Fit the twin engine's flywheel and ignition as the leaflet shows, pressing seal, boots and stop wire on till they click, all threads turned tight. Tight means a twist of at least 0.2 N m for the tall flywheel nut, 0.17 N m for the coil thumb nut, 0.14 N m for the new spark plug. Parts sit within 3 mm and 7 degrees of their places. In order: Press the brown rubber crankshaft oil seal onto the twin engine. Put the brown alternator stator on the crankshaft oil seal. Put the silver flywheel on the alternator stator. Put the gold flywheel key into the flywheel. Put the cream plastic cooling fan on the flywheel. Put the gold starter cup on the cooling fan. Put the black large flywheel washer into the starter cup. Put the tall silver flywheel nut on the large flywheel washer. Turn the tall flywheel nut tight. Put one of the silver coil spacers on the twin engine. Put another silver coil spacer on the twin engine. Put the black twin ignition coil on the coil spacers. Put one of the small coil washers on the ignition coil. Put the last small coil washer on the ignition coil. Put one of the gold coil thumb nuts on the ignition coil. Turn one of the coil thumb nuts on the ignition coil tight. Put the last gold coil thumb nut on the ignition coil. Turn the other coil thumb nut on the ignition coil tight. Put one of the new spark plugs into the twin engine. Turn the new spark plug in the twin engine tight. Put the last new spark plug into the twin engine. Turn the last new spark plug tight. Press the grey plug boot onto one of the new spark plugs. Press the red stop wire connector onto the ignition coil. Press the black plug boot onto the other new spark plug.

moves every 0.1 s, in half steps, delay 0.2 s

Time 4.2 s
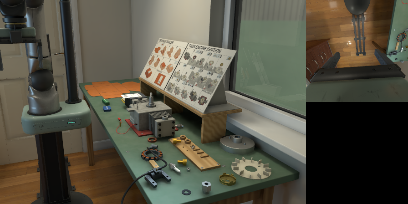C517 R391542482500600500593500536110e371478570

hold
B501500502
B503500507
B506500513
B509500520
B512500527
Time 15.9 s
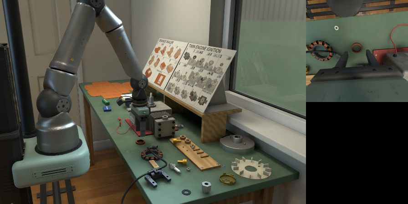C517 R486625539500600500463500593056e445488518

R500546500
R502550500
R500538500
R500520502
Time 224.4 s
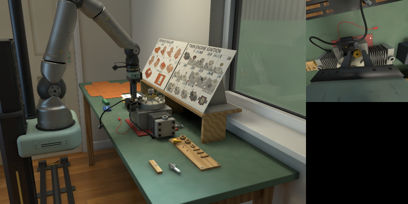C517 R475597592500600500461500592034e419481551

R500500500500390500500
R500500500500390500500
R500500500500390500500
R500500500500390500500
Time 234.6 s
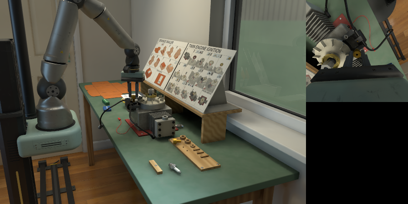C517 R475598592500600500402500518024e420481549

hold
hold
R500500500500504500500
R500500500500512500500
hold
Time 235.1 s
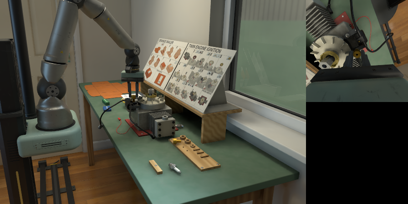C517 R475598592500600500400500508024e420481549

hold
R500500500500502500500
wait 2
R500500500500502500516
hold
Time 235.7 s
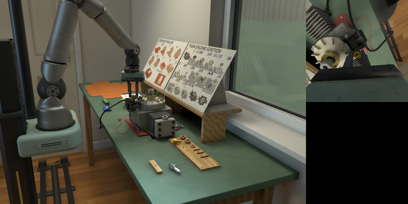C517 R475598592500600500401500513023e420481549

hold
hold
R502490498
R504470494500504500500
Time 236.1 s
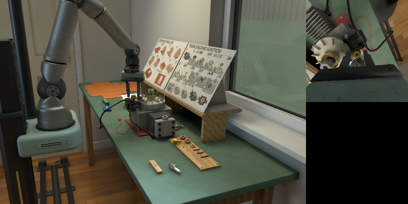C517 R475598592500600500401500514039e420481549

R516464472502516498500
R534478438506534498500
R548488412508546498500
R552490404508552496500
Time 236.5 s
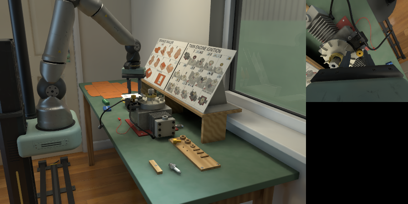C517 R478592588501600502403501523039e417480547

R554488402508554494500
R556488400508554494500
R556496404508552494500
R556510412506552492500
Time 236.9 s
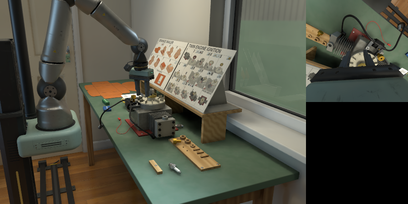C517 R490590567506600507419501559039e415479542

R558530420504554492500
R558552432504554492500
R560568440502552490500
R560578444502552490500
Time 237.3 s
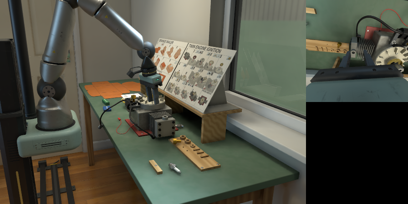C517 R503594548514599508450501586039e421480539

R558580446502552490500
R556582450502550490500
R546574464502536492500
R530560482500518496500
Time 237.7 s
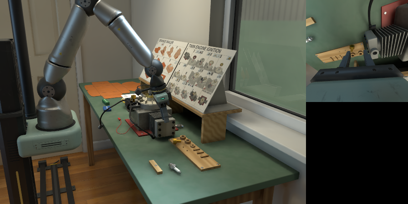C517 R516611536523597502487501599039e437487539

R514540496
R504518502
hold
hold
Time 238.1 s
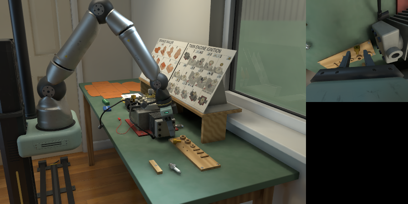C517 R521622532525597499500501600039e450494539

hold
R506522500500502500500
R512546500
R514550500502502500500
R512536500
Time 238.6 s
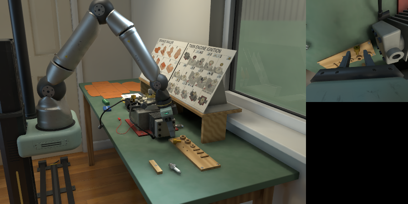C517 R522624532526597499501501600039e451496539

R506520500500502498500
hold
R500500500500500500500
hold
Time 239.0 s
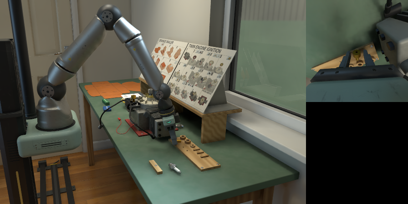C517 R524632532526597500502500600039e458501538

R500500500500500500472
hold
hold
hold
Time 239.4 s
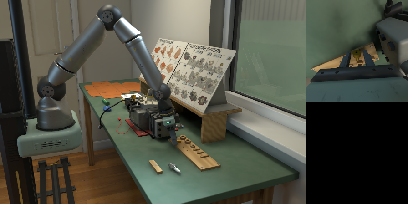C517 R524632532526597500502500600037e458501538

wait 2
R492474500
R484448502500502504500
R470432510504514518500
R460430522508526536500
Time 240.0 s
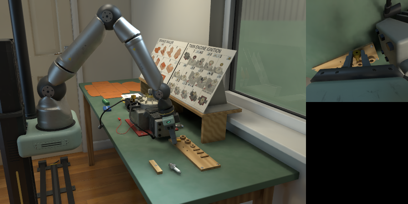C517 R524630532526597499502500600024e456500538

R446424536514540554500
R436424548518548566500
R428432564526552570500
R426442578534552570500
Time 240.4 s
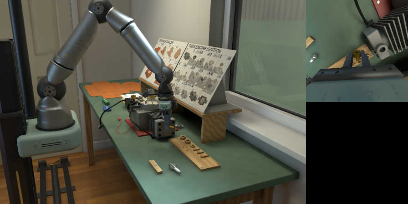C517 R515615536502600503521497598024e448494544

R426450588542552566500
R428454596546552562500
R432454598554552556500
R438452598558552550500
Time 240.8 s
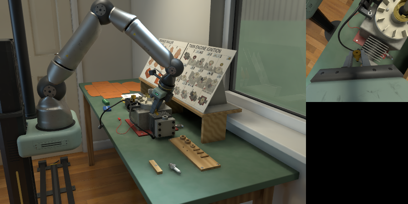C517 R499601553460586533559496581024e451496543

R442454592560552544500
R450464582556548538500
R470496550538532524500
R488526520518514510500
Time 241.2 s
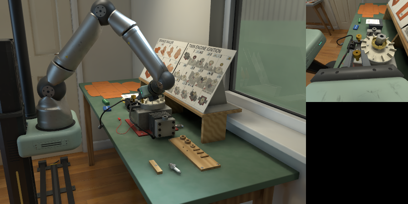C517 R484591573456545577586497551024e452496538

R496526506
hold
hold
hold
